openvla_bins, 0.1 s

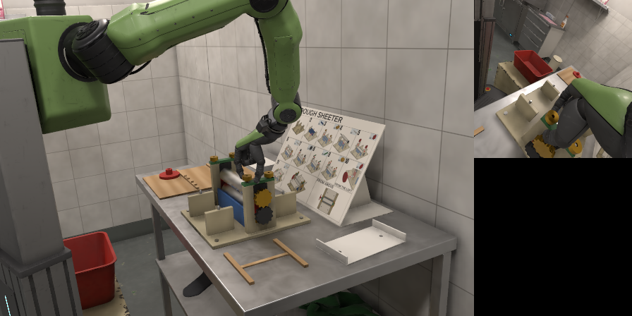R 33 47 1108, 2 96 29, -70 -20 68, 21, tips 14 24 123, 15 74 125, 6 45 63, -10 43 56. Base. Camera 533, -6 -96 -28

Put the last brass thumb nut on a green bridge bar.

129 128 127 128 128 129 130 128 125 128 128 134 128 128 128 129 128 128 129 128 128 128
